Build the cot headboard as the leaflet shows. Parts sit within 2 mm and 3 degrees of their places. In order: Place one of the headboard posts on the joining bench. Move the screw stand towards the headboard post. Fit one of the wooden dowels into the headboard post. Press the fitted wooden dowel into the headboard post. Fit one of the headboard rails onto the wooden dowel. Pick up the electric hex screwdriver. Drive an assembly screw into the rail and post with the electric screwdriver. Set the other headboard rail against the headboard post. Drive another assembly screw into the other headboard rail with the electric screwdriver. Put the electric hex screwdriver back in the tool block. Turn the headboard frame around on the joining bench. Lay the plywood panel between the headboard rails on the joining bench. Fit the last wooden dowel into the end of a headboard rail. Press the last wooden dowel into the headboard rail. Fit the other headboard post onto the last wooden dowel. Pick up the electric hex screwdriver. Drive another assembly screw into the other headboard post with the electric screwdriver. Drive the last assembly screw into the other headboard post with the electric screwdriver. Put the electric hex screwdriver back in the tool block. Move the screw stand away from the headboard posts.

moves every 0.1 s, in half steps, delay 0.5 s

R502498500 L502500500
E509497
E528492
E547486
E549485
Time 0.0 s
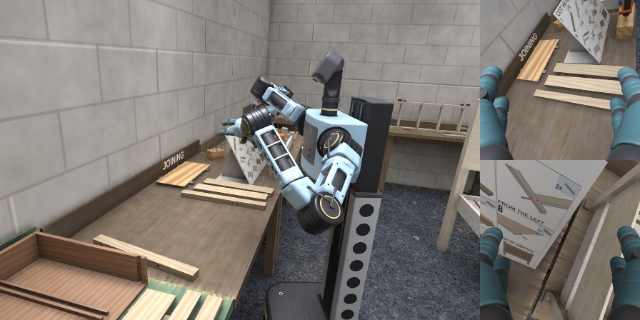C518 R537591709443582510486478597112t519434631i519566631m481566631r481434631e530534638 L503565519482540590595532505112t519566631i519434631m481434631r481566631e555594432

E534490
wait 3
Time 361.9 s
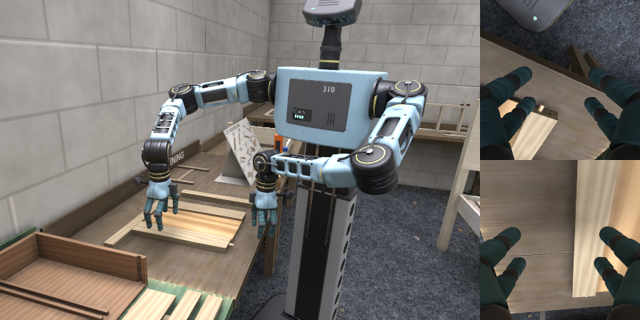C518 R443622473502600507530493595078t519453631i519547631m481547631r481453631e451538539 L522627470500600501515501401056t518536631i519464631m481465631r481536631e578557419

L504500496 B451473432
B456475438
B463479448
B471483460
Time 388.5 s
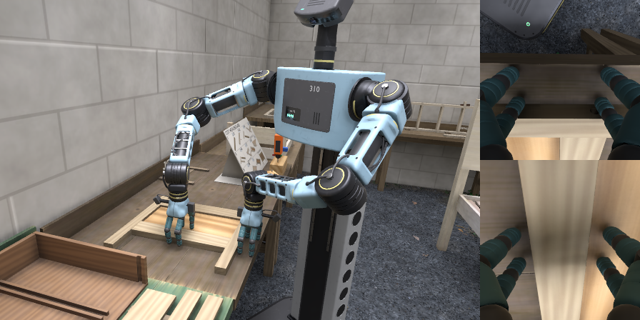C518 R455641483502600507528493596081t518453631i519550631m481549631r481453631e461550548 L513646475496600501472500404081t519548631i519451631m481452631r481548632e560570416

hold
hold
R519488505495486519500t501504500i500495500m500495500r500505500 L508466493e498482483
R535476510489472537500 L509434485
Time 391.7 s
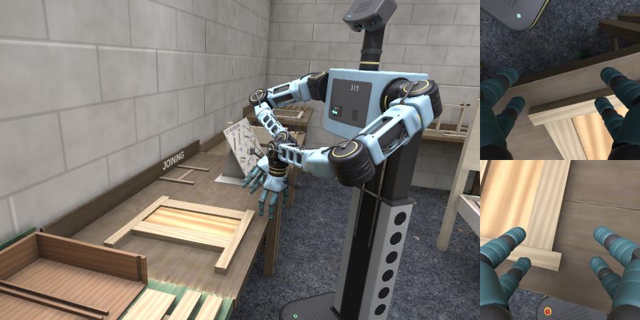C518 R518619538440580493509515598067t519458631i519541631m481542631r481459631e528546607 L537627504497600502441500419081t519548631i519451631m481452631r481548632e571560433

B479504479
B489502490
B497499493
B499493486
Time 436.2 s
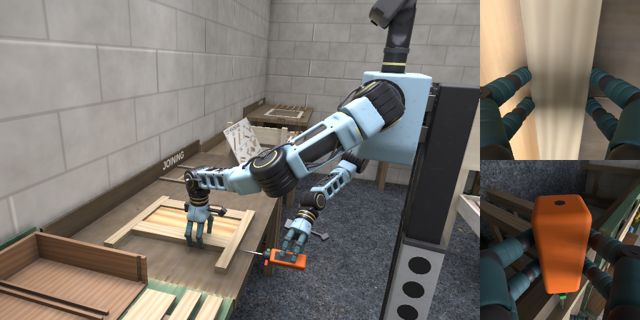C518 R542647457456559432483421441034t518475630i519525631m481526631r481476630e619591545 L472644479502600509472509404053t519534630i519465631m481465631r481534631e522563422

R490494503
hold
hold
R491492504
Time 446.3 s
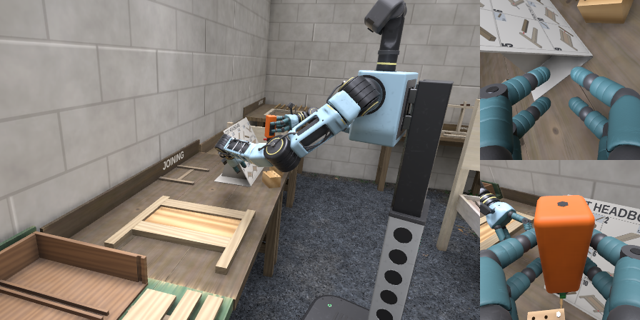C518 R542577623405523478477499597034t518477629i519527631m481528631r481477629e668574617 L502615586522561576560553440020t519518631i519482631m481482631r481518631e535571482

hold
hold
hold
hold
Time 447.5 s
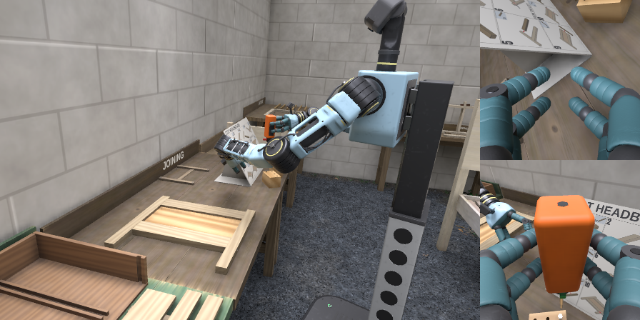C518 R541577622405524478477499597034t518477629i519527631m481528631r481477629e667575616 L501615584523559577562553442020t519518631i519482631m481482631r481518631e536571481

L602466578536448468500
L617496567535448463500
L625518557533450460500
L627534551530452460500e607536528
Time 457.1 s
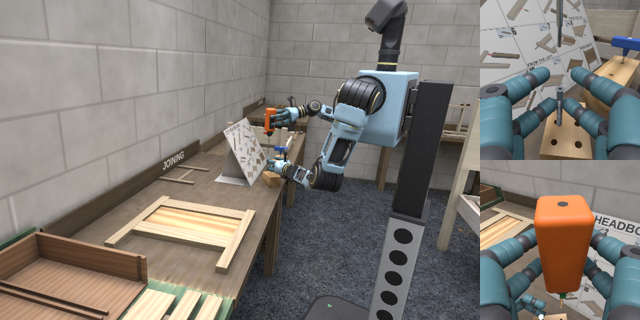C518 R541569621406525478477500597034t518477629i519527631m481528631r481477629e666572619 L545619611460507591592500540020t519518631i519482631m481490629r481510629e574590488

hold
R526506475517486500500 L498490465490514517500
R550518456534472501500 L495480433479528534500
R571526441549462500500 L496468410471540547500
R578530437553458500500 L495462401470544552500
R581532441554454497500 L493464395470546555500
R581536449553452495500 L490470395468546556500
R579538453550450492500 L489476396467546554500
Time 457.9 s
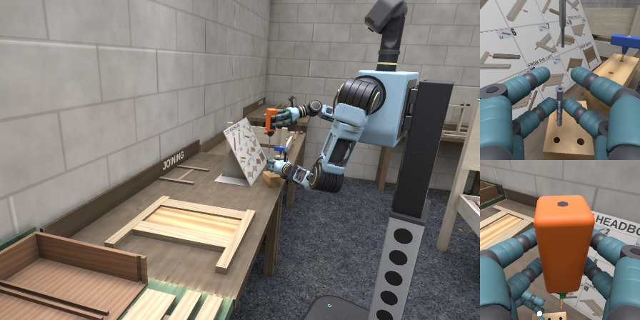C518 R544570619407526474472493596034t518477629i519527631m481528631r481477629e669571619 L545619607465509593594508534020t519518631i519482631m481490629r481510629e573591483

R579542453549448493500 L488480399466544553500
R580546450548446491500 L489486400463544552500
R581552444546446493500 L493490402462544551500
R579558435544444494500 L494496404460544552500
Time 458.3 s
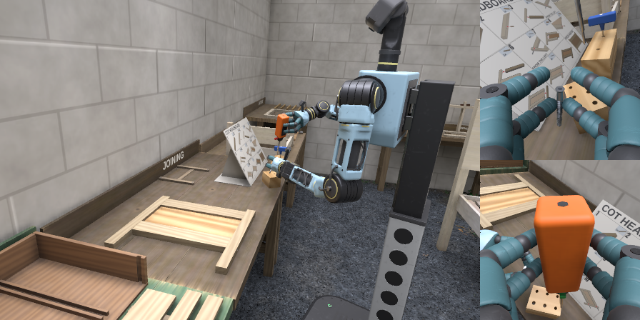C518 R555575610414535464453470583034t518477629i519527631m481527631r481477629e677567620 L545614594483517597593535510020t519518631i519482631m481490629r481510629e582592472

R577566425541442496500 L494500404459544550500e432452433
R572574411537442501500 L494506404458544548500
R567576400532442504500 L493512405455542548500
R560578390530444508500 L492520404453542545500
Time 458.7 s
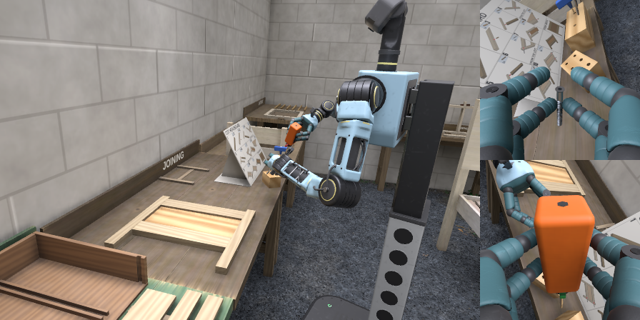C518 R568582603427550453432453556034t518477629i519527631m481527631r481477629e684561621 L543611577500533594577560479020t519518631i519482631m481490629r481510629e575589456

R553578383525448512500 L493526402451542541500
R543576380521454517500 L493532402447542539500
R536574376518458519500 L495538401445542536500
R531570372516460523500 L494544400442540533500
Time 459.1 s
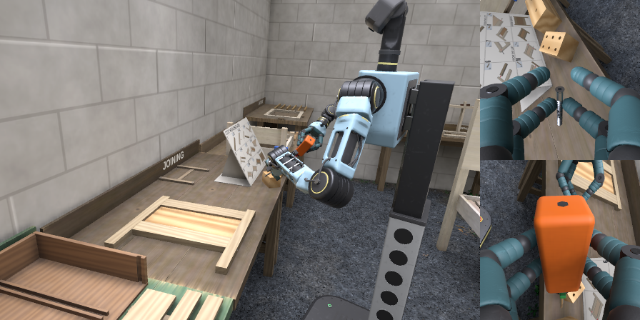C518 R580594591443562446419445521034t518477629i519527631m481527631r481477629e688557621 L543612562509555583550570448020t519518631i519482631m481490629r481510629e564582445

R527568370514462524500 L494550400440538529500
R524566369513464525500 L494556400436536527500
R521566369512466528500 L493562402435536526500
R517564369510470529500 L492568408438534523500
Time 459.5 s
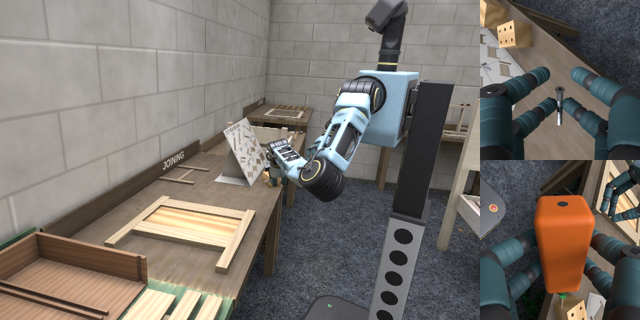C518 R589609569456567440423437487034t518477629i519527631m481527631r481477629e688563616 L542618544510580559515558419020t519518631i519482631m481490629r481510629e553571437

R514562369510472529500 L489576418444530521500
R512560370510474532500 L486584444460520516500
R511560368510476532500 L484584470475512510500
R511558368508476533500t500538478i501444454m501444454r501551459 L488562489
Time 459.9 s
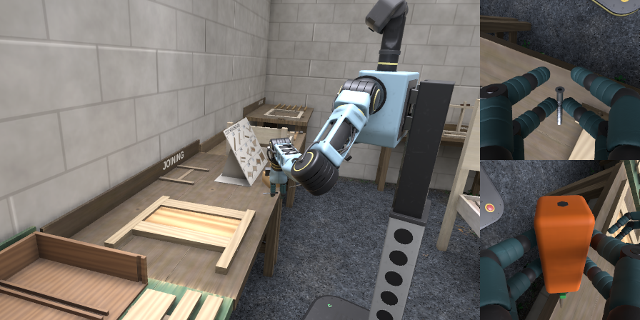C518 R592619551459566437436430469034t518477629i519527631m481527631r481477629e687570609 L541625529506595532491532406020t519518631i519482631m481490629r481510629e549568436

R511558368508478533500 L494536495
R509558369508478533500 L499514498
R508556375509478530500
R506540411508484522500e475522447
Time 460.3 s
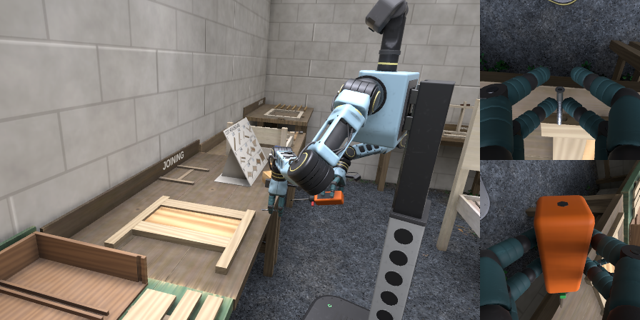C518 R594630530458562434454423456034t518477629i519527631m481527631r481477629e686578598 L539638517499600504475504403020t519518631i519482631m481490629r481510629e547569439

R505522451e487510467
Re497504485
R503502498
hold
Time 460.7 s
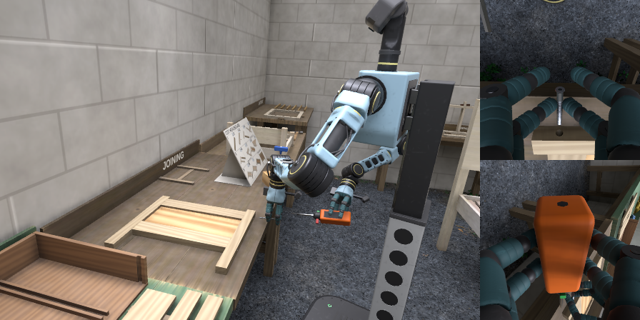C518 R595641506455557431478418447034t518477629i519527631m481527631r481477629e680585584 L538644516498600501473500404020t519518631i519482631m481490629r481510629e548571442

hold
hold
hold
R502500503 L501498502
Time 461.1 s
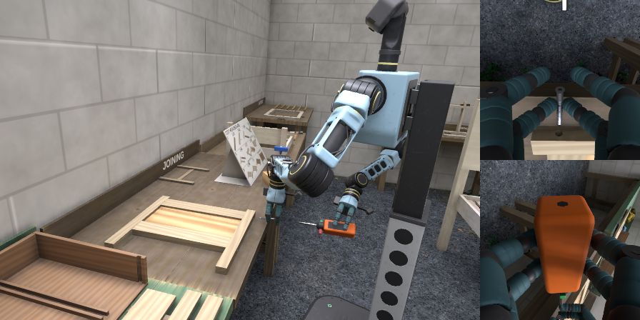C518 R595643499455556430484418444034t518477629i519527631m481527631r481477629e679587580 L538644516497600501473500404020t519518631i519482631m481490629r481510629e548572442

R502502506 L502498503
hold
R502500503499500503500
hold
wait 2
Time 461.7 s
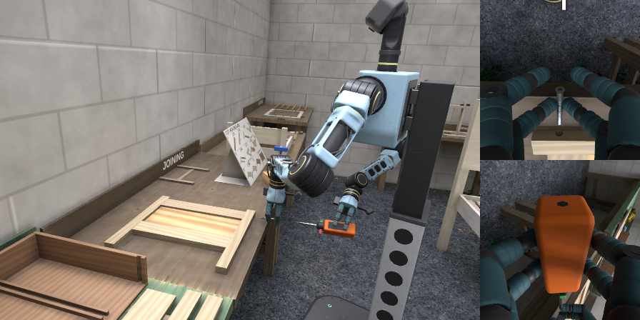C518 R595643500455556430484418444034t518477629i519527631m481527631r481477629e679587580 L538644516497600501473500404020t519518631i519482631m481490629r481510629e548572442

R501498502500500500500 L492502503501500502500
L485504506
L478506508501500504500
L476506507501500504500
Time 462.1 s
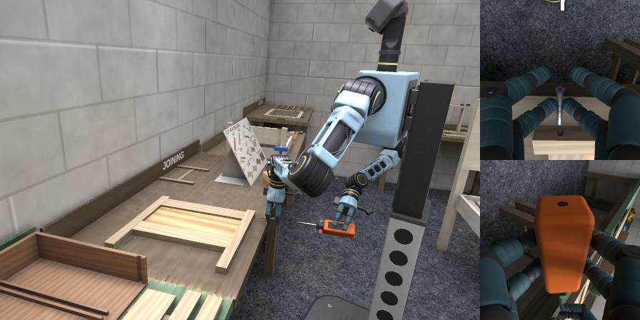C518 R596644500455556430485418445034t518477629i519527631m481527631r481477629e678587581 L538644516497600501473500404020t519518631i519482631m481490629r481510629e548572442

hold
hold
L498500501
hold
hold
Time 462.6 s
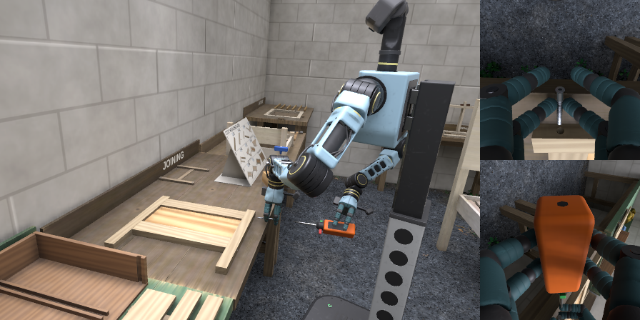C518 R595644500455556430485418445034t518477629i519527631m481527631r481477629e678587581 L536645517497600501473500404020t519518631i519482631m481490629r481510629e548572443

L497500499
L494500499
L493500500
L492498503
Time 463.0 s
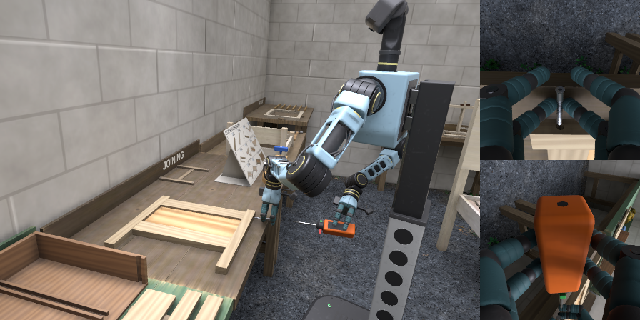C518 R595644500455556430485418445034t518477629i519527631m481527631r481477629e678587581 L533646517495600501473500404020t519518631i519482631m481490629r481510629e547572444

L492498503
L492498503
L494500502
L494500502
L492500503
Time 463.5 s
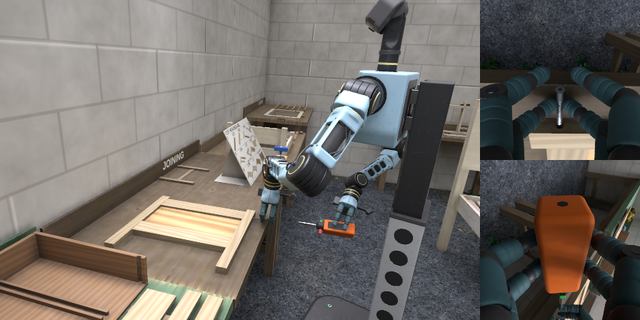C518 R595644500455556430485418445034t518477629i519527631m481527631r481477629e678587581 L532646517495600501473500404020t519518631i519482631m481490629r481510629e547572444

L491498504
L491498504
L488500504
L488500504
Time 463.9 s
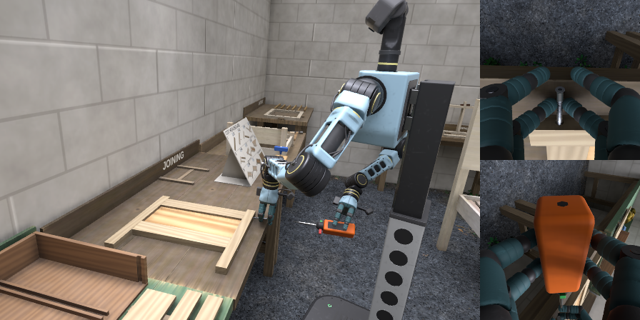C518 R595644500455556430485418445034t518477629i519527631m481527631r481477629e678587581 L531646518495600501473500404020t519518631i519482631m481490629r481510629e547572444

L486500505
hold
hold
hold
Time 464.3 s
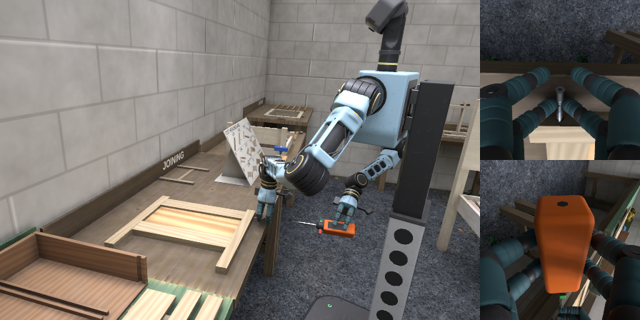C518 R595644500455556430485418445034t518477629i519527631m481527631r481477629e678587581 L529646518495600501473500404020t519518631i519482631m481490629r481510629e546572445

hold
Lt500497500i500503500m500495502r500504501
Lt500493498i500512496m500507498r500492497
Lt500483492i500527486m500523488r500477487
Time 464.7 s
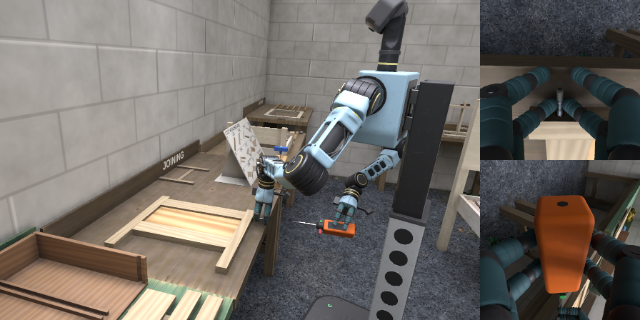C518 R595644500455556430485418445034t518477629i519527631m481527631r481477629e678587581 L527646519495600501473500404020t519518631i519482631m481490629r481510629e546572446

Lt500474485i500538474m500535475r500465475
Lt500504502i500492503m500493502r500508502
Lt500508505i500487506m500491503r500510503
Li500487506m500490504r500511504
Lm500493502
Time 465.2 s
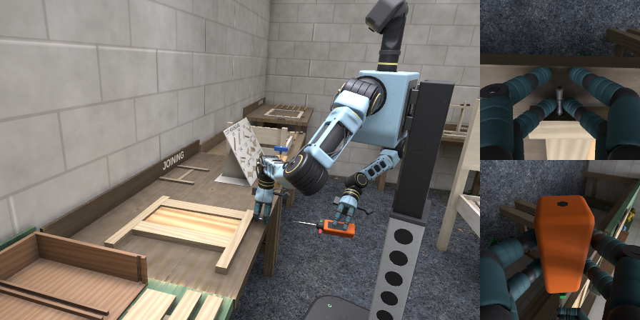C518 R595644500455556430485418445034t518477629i519527631m481527631r481477629e678587581 L527646519495600501473500404010t519514630i519488630m481490629r481509629e546572446

Lm500499500r500501500
Lr500498499
Li500500501m500502499
R491502504 L503484501t499511500i500489500m500490500r500510500
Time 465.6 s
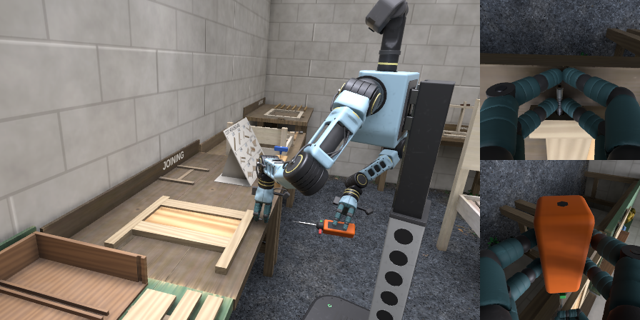C518 R595644500455556430485418445034t518477629i519527631m481527631r481477629e678587581 L527646519495600501473500404003t519511629i519492628m481489630r481511630e546572446

R470508509 L504458499t499523500i500477500m500478500r500523500
R451512514 L509430499499500496500t500531500i500469500m500469500r500531500
R441514517 L518410497497500492500t500523499i500475499
R438514519 L519418496496502491500i500485499
R439512520500500500500 L517446496
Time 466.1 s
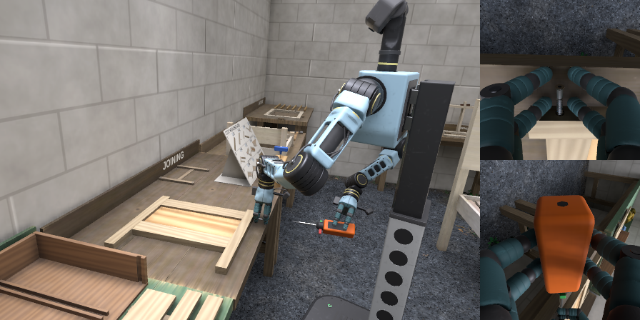C518 R595644500455556430485418445034t518477629i519527631m481527631r481477629e678587581 L527646519495600501473500404015t519515631i519484631m481484631r481516631e546572446

R440508519
R445504519
R448500516e457506498 L503496501
R448500516e459504497
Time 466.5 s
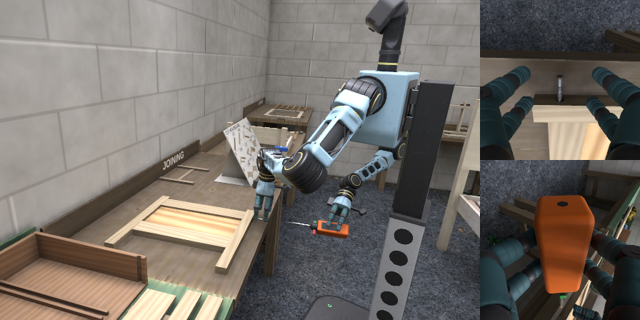C518 R589646502455556430485418445034t518477629i519527631m481527631r481477629e672589582 L528637519497600501473500404069t519544632i519459632m481458632r481542632e544570444

R457498512e466504497
R472498509
hold
hold
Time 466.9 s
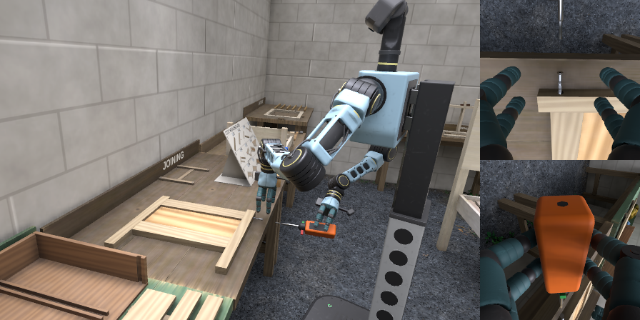C518 R579648505455556430484418445034t518477629i519527631m481527631r481477629e663591583 L530630518500600500472500404079t518548631i519453631m481452631r481547631e543568443

hold
hold
hold
L503498501
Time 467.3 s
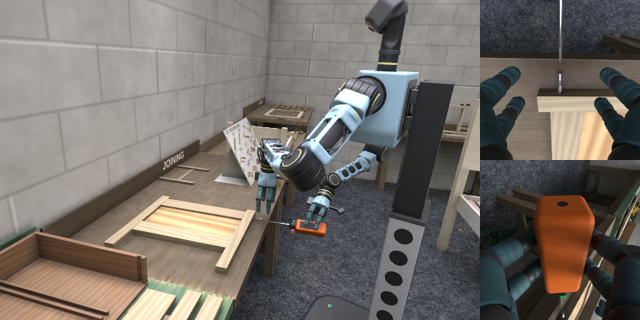C518 R571648507455556430484418445034t518477629i519527631m481527631r481477629e657592583 L530630518500600500472500404079t518548631i519452631m481452631r481548631e543568444

R506496501
hold
hold
R503498501
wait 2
L491500504501476502500
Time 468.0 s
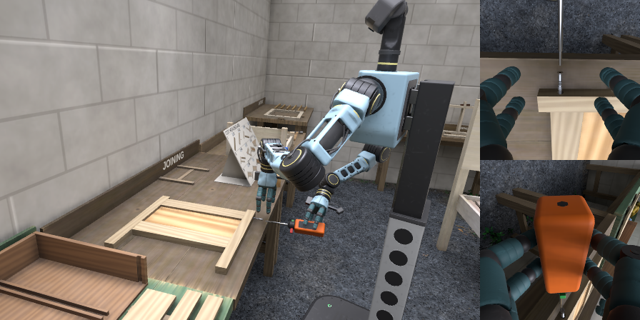C518 R571648507455556430484418445034t518477629i519527631m481527631r481477629e658592583 L530630518500600500472500404079t518548631i519452631m481452631r481548631e543568444

L480500506501450502500
L471500508501432502500
L467498508501426502500
L464500508501424504500
L464500508501424504500
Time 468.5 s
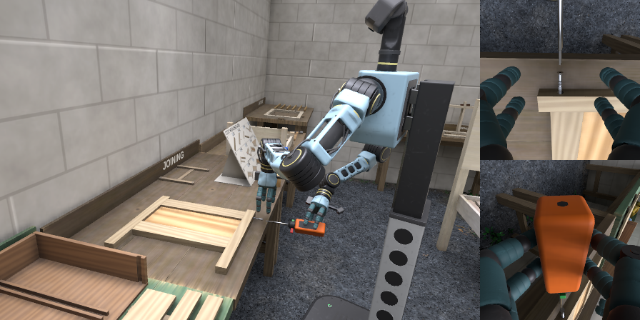C518 R571648507455556430484418445034t518477629i519527631m481527631r481477629e658592583 L530630518500600500473500404079t518548631i519452631m481452631r481548631e543568444

L464500508501424504500
L467500508501424504500
L467500508502424503500
L467500508502422503500
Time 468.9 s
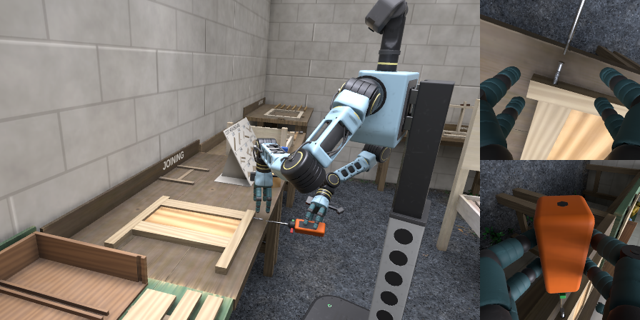C518 R571648507455556430484418445034t518477629i519527631m481527631r481477629e658592583 L525630519499600500508500400079t518548631i519452631m481452631r481548631e544570445

L464500508501422504500
L465500509499424503500
L464498508501424504500
L467498508501424504500
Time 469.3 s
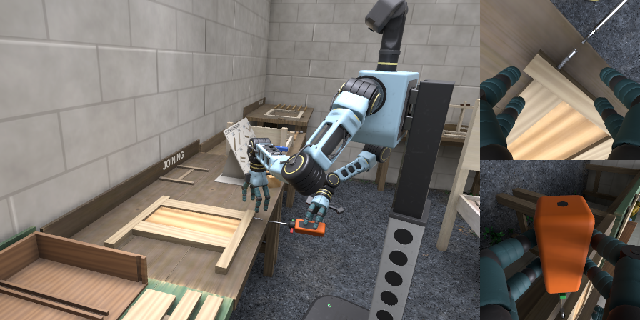C518 R571648507455556430484418445034t518477629i519527631m481527631r481477629e658592583 L518631521497600500554501416079t518548631i519452631m481452631r481548631e546574450

L465498509501422504500
L465500509501422504500
L467500508501424504500
L466500507501424504500
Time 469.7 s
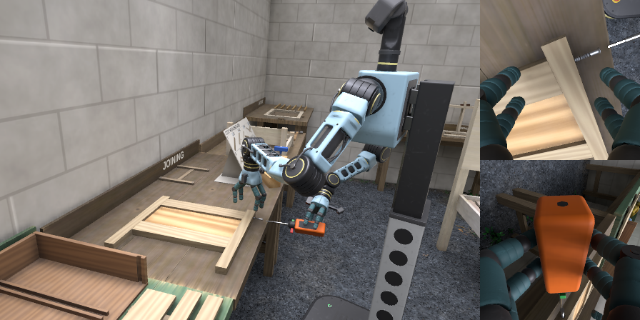C518 R571648507455556430484418445034t518477629i519527631m481527631r481477629e658592583 L512631522497600498584502446079t518548631i519452631m481452631r481548631e547577454

L466500507501424504500
L465500509502424503500
L465500509502424503500
L465500509501424504500
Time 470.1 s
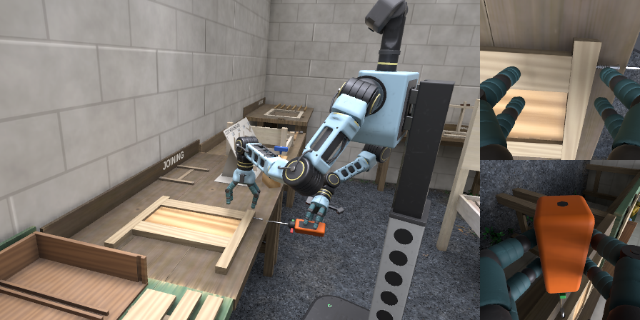C518 R571648507455556430484418445034t518477629i519527631m481527631r481477629e658592583 L506631524496600497599504487079t518548631i519452631m481452631r481548631e548580460

L467498508499424503500
L467498508499424503500
L467498508501424504500
L467502508501424504500
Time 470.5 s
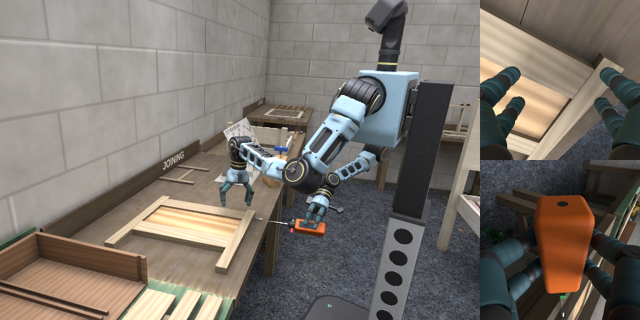C518 R571648507455556430484418445034t518477629i519527631m481527631r481477629e658592583 L500631525496600496597505525079t518548631i519452631m481452631r481548631e548581465

L467504508501428504500
L469512507499432503500
L473524507499438503500
L477540506499448503500
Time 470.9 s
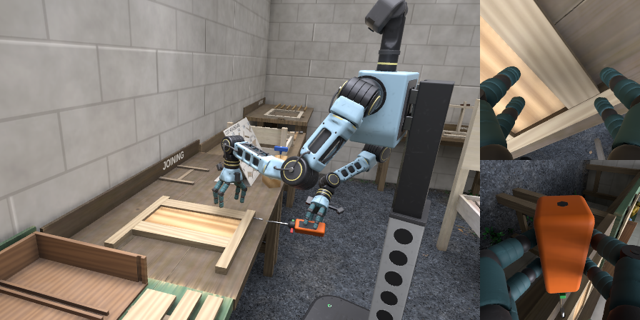C518 R571648507455556430484418445034t518477629i519527631m481527631r481477629e658592583 L494632526497600494574506567079t518548631i519452631m481452631r481548631e548582474

L485556503499464503500
L494564502
L500550500
hold
